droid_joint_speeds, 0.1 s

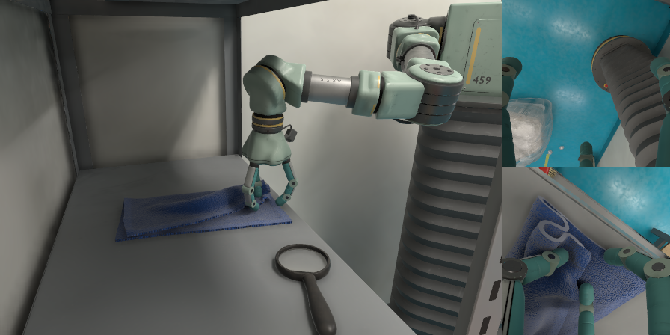R joints 75 -15 81 91 63 114 19, 489 -421 968, -5 -5 -100, 65 75 -7, 46, tips 0 -31 147, 27 15 146, -27 16 146. L joints 111 36 -96 116 -106 108 -45, 418 142 1151, 0 0 -100, 0 -100 0, 142, tips 0 82 147, 71 -41 147, -71 -41 147. Torso joints 449. Camera 1093 -154 1275, -84 -42 -34, -44 90 0

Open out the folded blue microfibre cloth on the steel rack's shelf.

[0.19, -0.01, 0.01, 0.05, -0.22, 0.07, -0.10, 0.67, 0.000, -0.009, 0.005, 0.000, 0.000, 0.000, 0.003, -0.004, 0.009, 0.00, 0.00, 0.00, 0.00, 0.00, 0.00, 0.00, 0.00, 0.000, 0.000, 0.000, 0.000, 0.000, 0.000, 0.000, 0.000, 0.000, 0.000]
